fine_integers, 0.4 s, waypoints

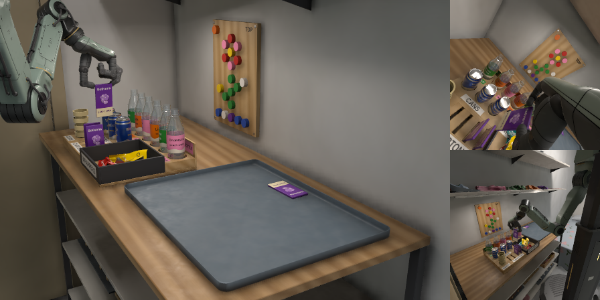R 163 508 239, 12 -14 -98, 78 63 1, 29, tips 21 23 130, 22 89 132, 8 53 82, -13 50 73. Base. Camera 684 -979 523, -9 95 -31, 100 9 0
16296,50797,23881,12845,26774,-1100,2943,2130,2275,13041,2166,8942,13155,802,5314,8178,-1339,4973,7269,0,0,0

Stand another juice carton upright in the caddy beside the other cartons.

9779,55600,20111,13041,25730,-1828,2779,2156,2462,13083,2149,8812,13117,804,5315,8187,-1338,4966,7248,-14,-2,3
